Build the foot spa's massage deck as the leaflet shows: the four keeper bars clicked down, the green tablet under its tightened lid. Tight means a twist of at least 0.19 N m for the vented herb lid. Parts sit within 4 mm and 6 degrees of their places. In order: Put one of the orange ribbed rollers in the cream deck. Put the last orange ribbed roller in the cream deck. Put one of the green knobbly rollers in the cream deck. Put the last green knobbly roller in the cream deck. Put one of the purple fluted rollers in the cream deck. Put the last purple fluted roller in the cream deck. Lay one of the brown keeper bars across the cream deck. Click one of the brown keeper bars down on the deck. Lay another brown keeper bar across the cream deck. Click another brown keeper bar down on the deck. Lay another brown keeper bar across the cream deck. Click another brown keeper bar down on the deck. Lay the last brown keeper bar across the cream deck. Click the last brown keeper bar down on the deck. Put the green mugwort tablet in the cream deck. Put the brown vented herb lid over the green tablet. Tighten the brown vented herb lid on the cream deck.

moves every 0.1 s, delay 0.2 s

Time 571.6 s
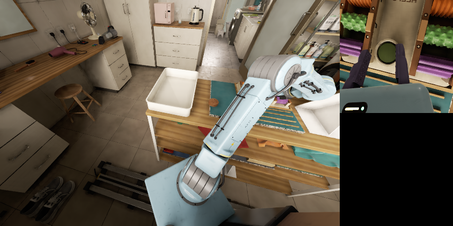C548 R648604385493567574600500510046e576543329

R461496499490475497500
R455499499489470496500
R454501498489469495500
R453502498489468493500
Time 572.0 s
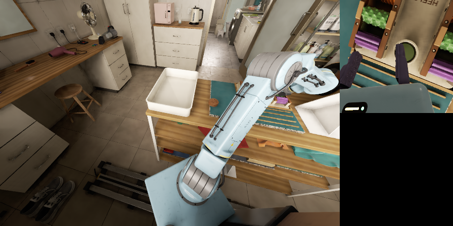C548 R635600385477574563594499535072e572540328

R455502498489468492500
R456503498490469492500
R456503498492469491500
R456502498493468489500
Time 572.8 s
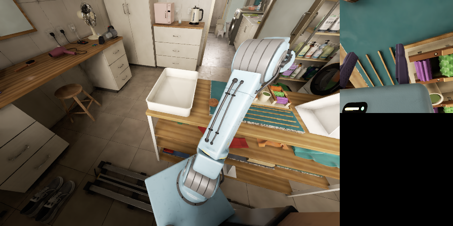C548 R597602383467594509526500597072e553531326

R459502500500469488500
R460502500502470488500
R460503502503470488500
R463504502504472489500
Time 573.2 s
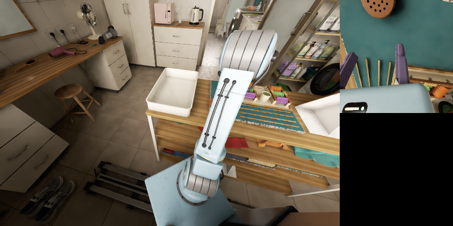C548 R579603383484599497479500598072e541526320

R469505501504478492500
R479506501503487496500
R487506501501495498500
R494504500
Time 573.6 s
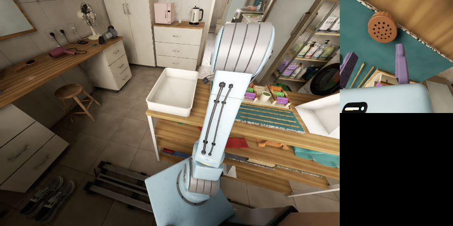C548 R563605384500600500443500582072e535523314

hold
R500500500
hold
R500501500
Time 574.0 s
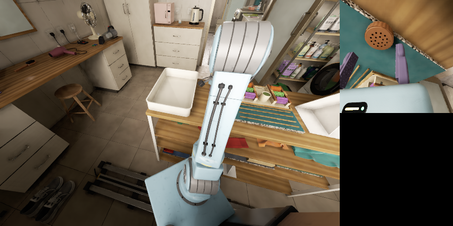C548 R561606384500600500442500582072e534523314

R501507500
R502514499
R503519498
R503520497
R502517498
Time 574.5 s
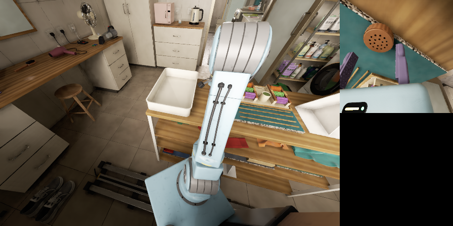C548 R562611384500600500442500582072e535524316

R501512499
R500506499
hold
hold
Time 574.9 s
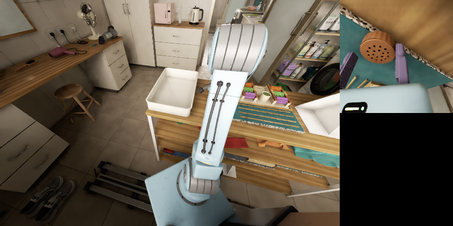C548 R563617383500600500442500582072e535525318

R500500500500500500473
hold
R501500500
hold
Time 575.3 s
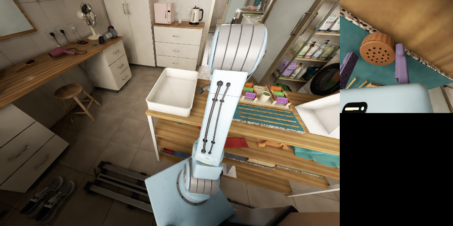C548 R563617383500600500442500582058e535525318

hold
hold
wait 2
R503490500500498500500
R508480499500493500500
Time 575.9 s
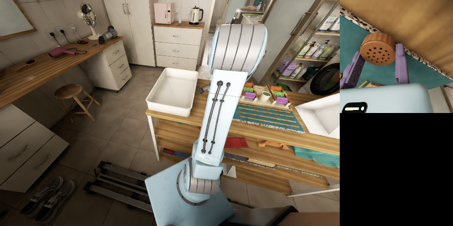C548 R563617383500600500442500582055e535525318

R522478498500482500500
R535482498500471500500
R541486497500466500500
R543489497500464500500
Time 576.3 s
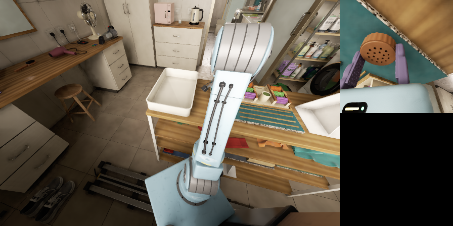C548 R572609382500600500423500564055e539524316

R544491497500464500500
R544492497500464500500
R543492497500465500500
R544492497500465499500
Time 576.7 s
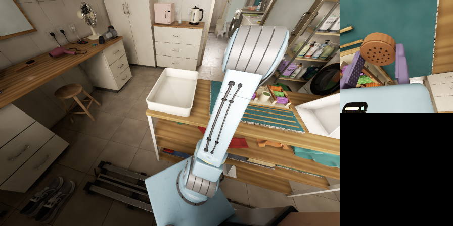C548 R591605381500600500401500514055e548526318

R544492497501465499500
R543492497501464500500
R544492497500464500500
R544492497500465500500
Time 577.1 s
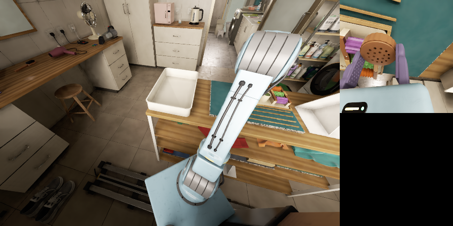C548 R610601380500600500408500461055e559530319

R544494497500465500500
R544495497500464500500
R540499497500467500500
R535503497501472499500
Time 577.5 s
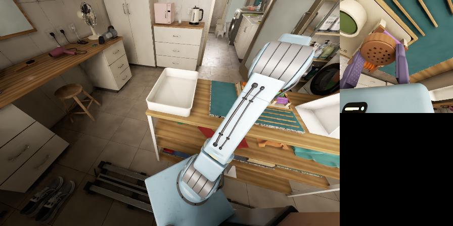C548 R627598378500600500435499424055e572536322

R524508498501482499500
R513510499500492500500
R505507500
hold
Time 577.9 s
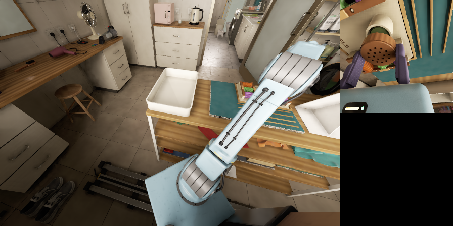C548 R640600377500600500465500406055e580542323

hold
hold
hold
R501502500
R501504500
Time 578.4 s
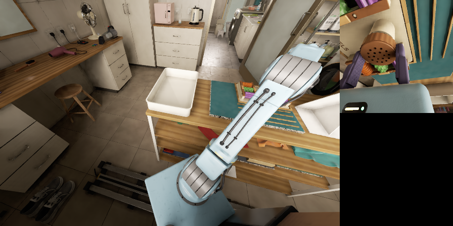C548 R641601377500600500466500406055e581542323

R501506500
R500506500
R500506500
R500505500
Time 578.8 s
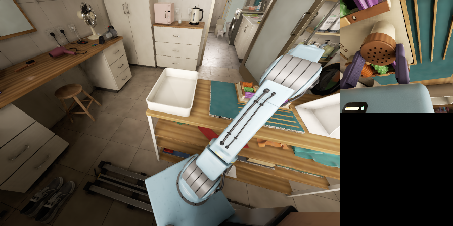C548 R641603377500600500466500406055e581542323

R500505500
R500506500
R500506500
hold
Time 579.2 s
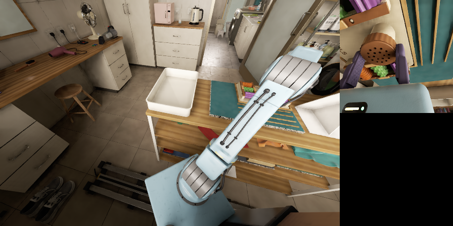C548 R641606377500600500466500406055e581543323

hold
R497502502500513500500
R494502503500527500500
R493502506500539500500
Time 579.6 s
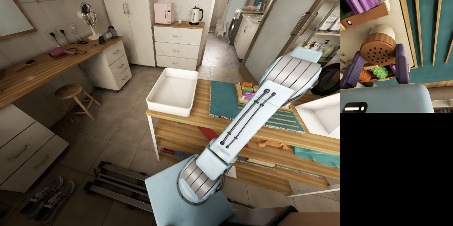C548 R641607377500600500464500407055e581543323

R492502508500548500500
R493502511500552500500
R494502512500552500500
R497502513500552500500
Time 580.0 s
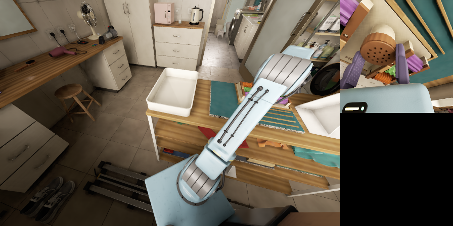C548 R638607380500600500416500446055e577543328

R499502513500553500500
R502502513500554500500
R504502513500556500500
R507502512500557500500
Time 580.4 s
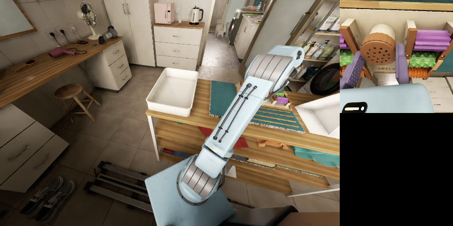C548 R637607386500600500405500532055e574546335

R509502511500557500500
R511502508500557500500
R512502506500557500500
R513502503501557500500
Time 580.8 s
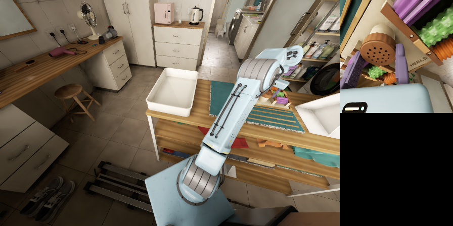C548 R640607390500600500453501588055e575553343

R514501501501557500500
R513502498500556500500
R512501495501556500500
R510501493501557500500
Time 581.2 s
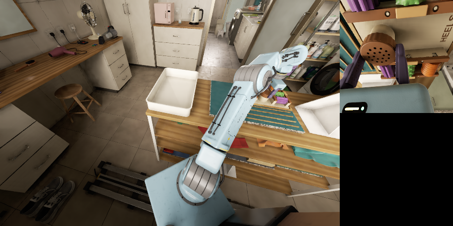C548 R646607390500600500536500593055e578560347

R508502491500557500500
R506502490500557500500
R503502489501557500500
R500502488500557500500
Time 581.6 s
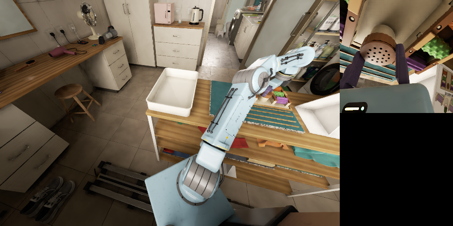C548 R650607386500600500594500534055e578563349

R498502488500557500500
R495502489500558500500
R492502490500557500500
R490502492500557500500
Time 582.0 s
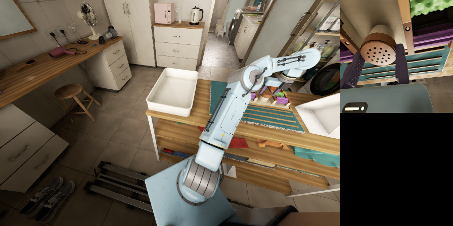C548 R650607380500600500587500451055e573564353

R489501494500557500500e483515519
R488501497500557500500
R487501499500558500500
R488501501500552500500e490525518
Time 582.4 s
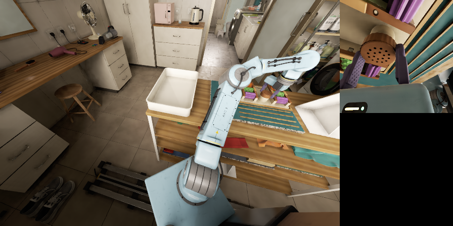C548 R644607377500600500509500400055e565569360

R491501502500541500500e496532518
R494501502500527500515e499527513
R497501500500512500500e500514506
hold
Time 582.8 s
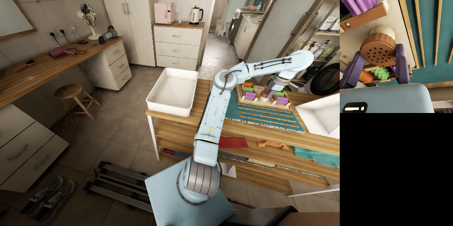C548 R640608378500600500453500412055e562580367

hold
hold
hold
hold
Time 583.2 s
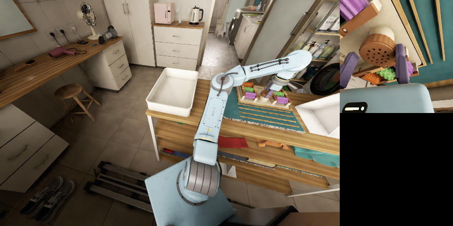C548 R640608378500600500448500415070e562581368

R502500497500488500500
R505500494500474500500
R510499494500460500500
R514500498500450500500
R516500501500446500500
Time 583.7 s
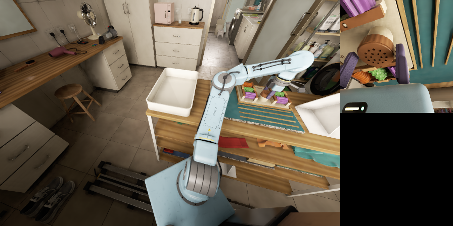C548 R642608376500600500481500402070e563576365

R515500504500446499500
R514499507500446499500
R512499510500446500500
R510500512500446500500e517494487
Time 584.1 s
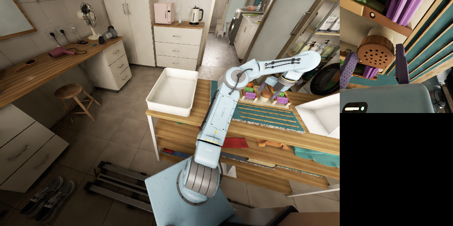C548 R649608377500600500560500420070e570568357

R507500514500446500500e515497490
R504500515500446500500e513498490
R501499516501446500500e511498491
R497500515500446500500
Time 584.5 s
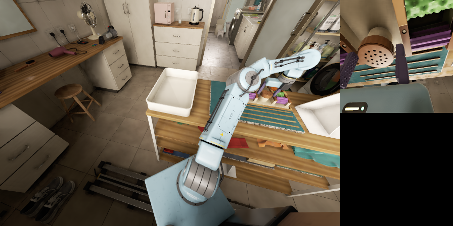C548 R652608383500600500600500490070e577566352

R494500514500446500500
R491500513500446500500
R490500511500447500500
R487500509500446500500
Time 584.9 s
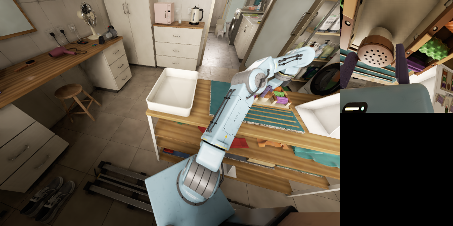C548 R650608389500600500574500567070e579564350

R486500506500446500500
R484500503500446500500
R484500500500446500500
R485499496500446499500
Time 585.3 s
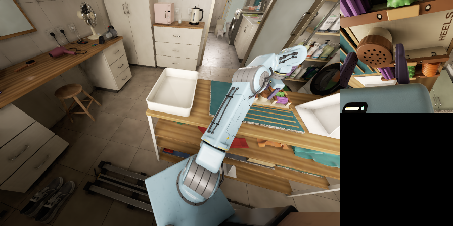C548 R644608392500600500501500600070e576559347

R486500493500446499500
R487500490500446500500
R490500489499446500500
R493500486500446500500
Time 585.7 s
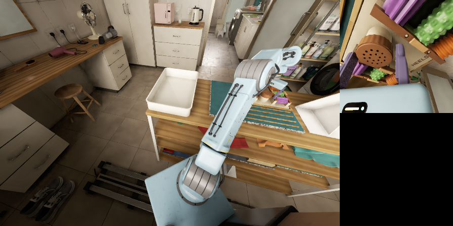C548 R637608389500600500420500560070e572550340

R495500485500446500500
R499499484500447499500e501488484
R502500486500448499500
R504500487500449500500
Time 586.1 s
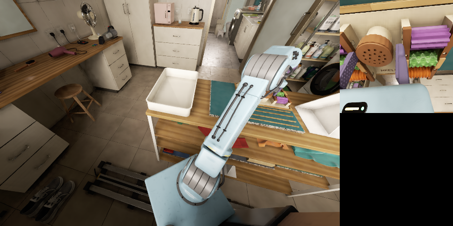C548 R636608383500600500400500492070e573543332

R507500486500448500500
R510499489500449500500
R511499491500451500500
R511501495500456500500
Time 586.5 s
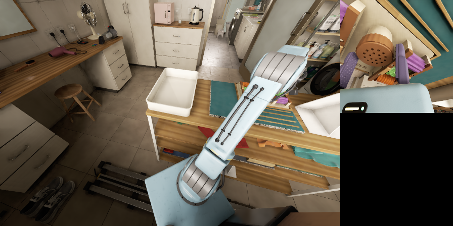C548 R638607378500600500435500424070e577541326

R510500498500464500475
R507500501500477500500
R503500502500491500500
R501500502
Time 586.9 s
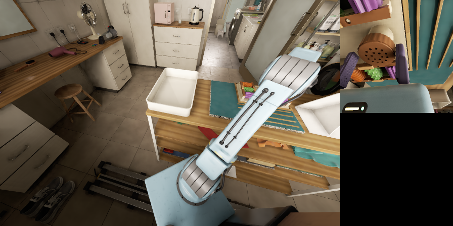C548 R642608376500600500483500401064e582543323

R500500501500500500500
hold
hold
hold
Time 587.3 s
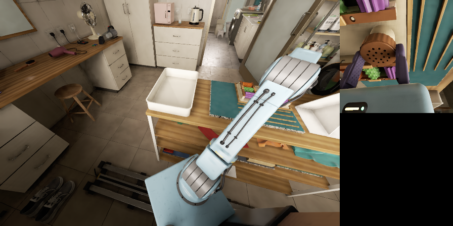C548 R643607377500600500485500401055e582543323

hold
R497501502500513500500
R494501503500527500500
R491501505500539500500
R490501507500547500500
R491501509500551500500
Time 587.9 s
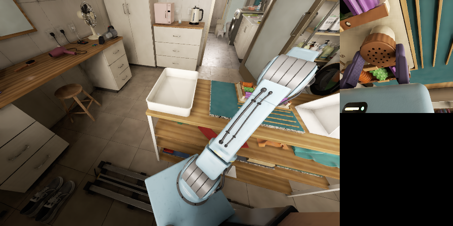C548 R640607378500600500451500413055e579543325

R492501511500551500500
R494501512500553500500
R496501513501554500500
R499501514501554500500
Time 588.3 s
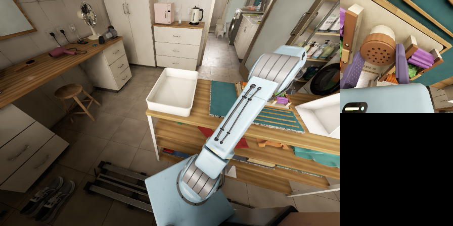C548 R637608382500600499404500472055e574543331

R501501514500554500500
R504501513500554500500
R506501512500554500500
R508501510500554500500
